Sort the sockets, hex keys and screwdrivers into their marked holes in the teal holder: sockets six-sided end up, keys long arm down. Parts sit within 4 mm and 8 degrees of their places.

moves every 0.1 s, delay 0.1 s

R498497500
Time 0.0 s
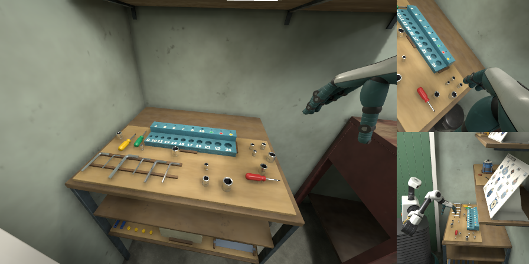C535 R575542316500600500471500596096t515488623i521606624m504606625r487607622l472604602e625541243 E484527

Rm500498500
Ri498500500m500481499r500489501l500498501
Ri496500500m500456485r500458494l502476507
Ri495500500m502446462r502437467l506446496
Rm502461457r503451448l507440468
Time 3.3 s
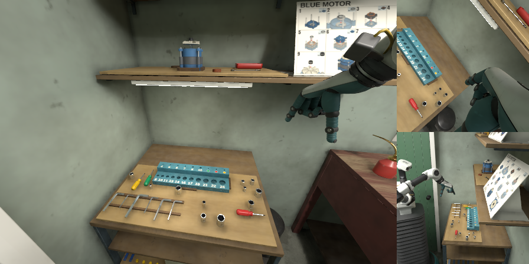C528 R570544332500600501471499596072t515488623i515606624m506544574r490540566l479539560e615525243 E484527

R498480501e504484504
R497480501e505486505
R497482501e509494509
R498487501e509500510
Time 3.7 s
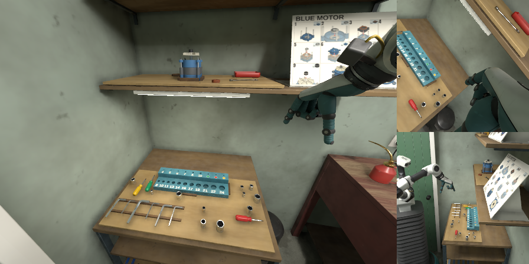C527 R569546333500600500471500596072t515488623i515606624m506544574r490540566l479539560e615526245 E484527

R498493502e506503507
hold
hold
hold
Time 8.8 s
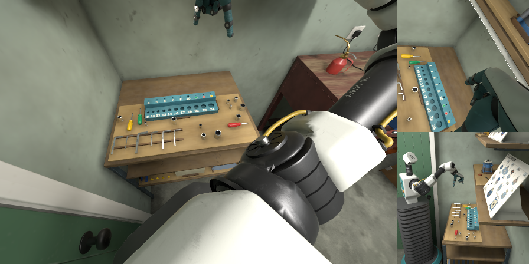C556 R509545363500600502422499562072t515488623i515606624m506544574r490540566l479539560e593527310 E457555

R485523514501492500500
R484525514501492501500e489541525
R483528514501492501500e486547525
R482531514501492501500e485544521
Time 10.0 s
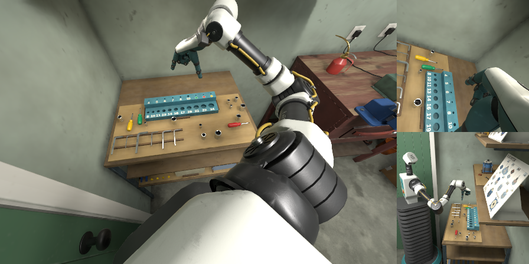C556 R487589375493600502406492534072t515488623i515606624m506544574r490540566l479539560e572579328 E457555

R479539496501500500500
R481537495501503500500
R483534494501504499500
R485532493501505499500
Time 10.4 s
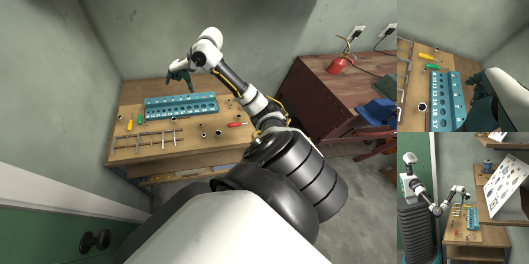C556 R479606374492600503407491535072t515488623i515606624m506544574r490540566l479539560e560599324 E457555

R486530492500506499500
R488527490500507499500
R489526488500507498500
R489523487500506498500
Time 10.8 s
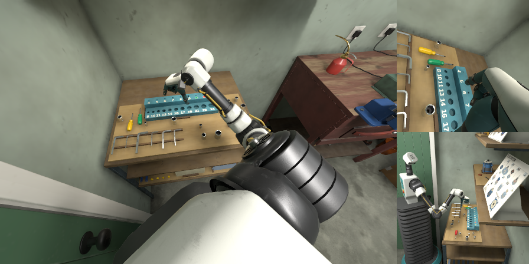C556 R474619371494600504410493543072t515488623i515606624m506544574r490540566l479539560e550613316 E457555

R490521487499506498500
R492518488499506498500
R494516487499505498500
R494514487499505499500
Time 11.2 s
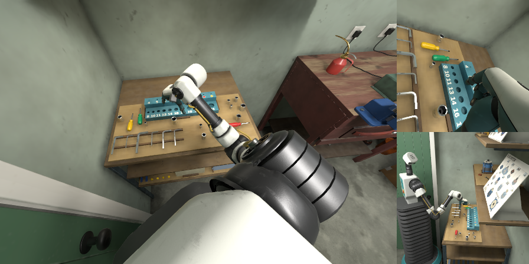C556 R470629366497600503414496551072t515488623i515606624m506544574r490540566l479539560e540623306 E457555

R495512488499505499500
R496510490498504498500
R497508491498503498500
R497505493499502499500
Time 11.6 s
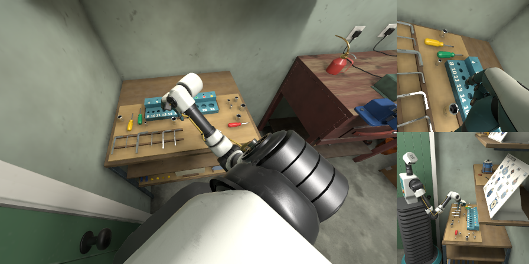C556 R469635361500600500418500557072t515488623i515606624m506544574r490540566l479539560e532628298 E457555

R498503494
R499501496500501500500
hold
hold
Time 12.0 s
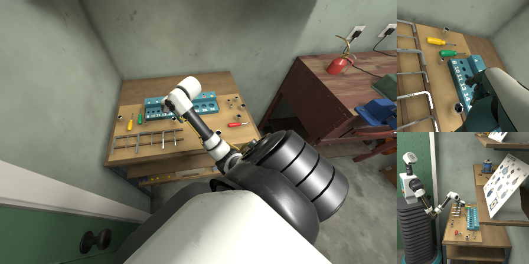C556 R468636360500600500419500558072t515488623i515606624m506544574r490540566l479539560e531629295 E457555

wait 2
R498498498
R498497497
R498497498
hold
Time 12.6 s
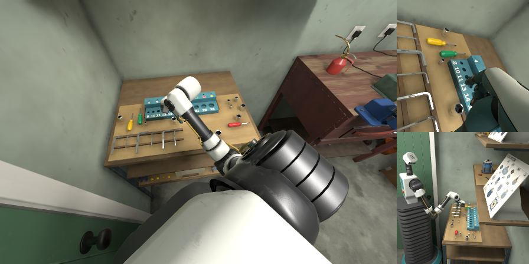C556 R468636360500600500418500558072t515488623i515606624m506544574r490540566l479539560e531630295 E457555

hold
R500499500t500501500i500499500
R499502506t500512501i500489501
R498507513t500512501i500487501
R496512520t500514501i500485501
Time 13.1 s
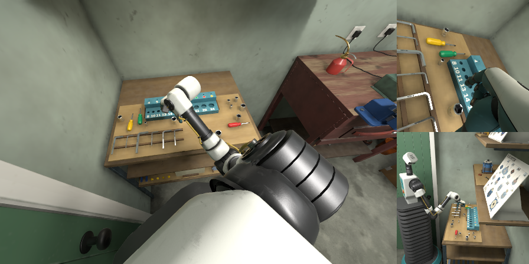C556 R468636361500600500419500558066t515492624i515601625m506544574r490540566l479539560e530629296 E457555

R496516524t500513500i500486500
R497518521t500513500i500487500
R498518514501500499500t500513500i500488500
R498515506t500509500i500495500
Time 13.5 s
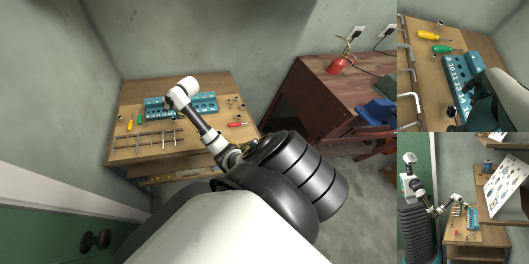C556 R466643370500600499418500558039t515509624i515582625m506544574r490540566l479539560e530627299 E457555

R499510500t500503500i500496500
R500504498t500502500
R500500499i500497500
Rt500509499i500490499m500500498r500500498l500500498
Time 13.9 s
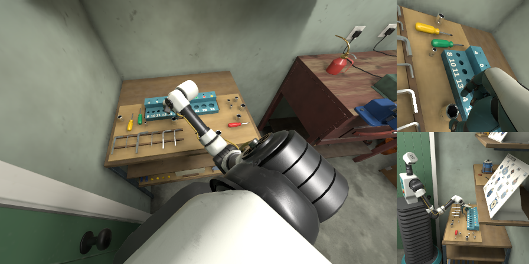C556 R466648372501600500418500558028t515517624i515575625m506544574r490540566l479539560e529628299 E457555

Rt500503500i500497500m500500499r500500499l500500499
R500499499t500501500i500501500m500500501r500500501
R501503498t500497500i500505500r500500501l500500501
R502508497t500498500m500500501
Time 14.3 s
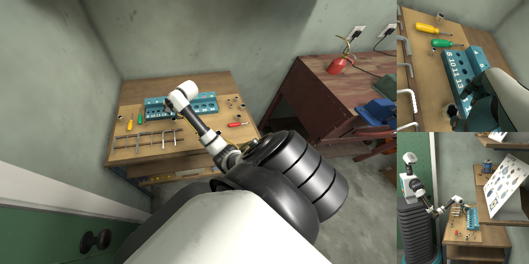C556 R466648372501600500418500558021t515522624i516571625m506544573r490540565l478539559e529628299 E457555

R502511497
R501511498
R500510498
R500507499
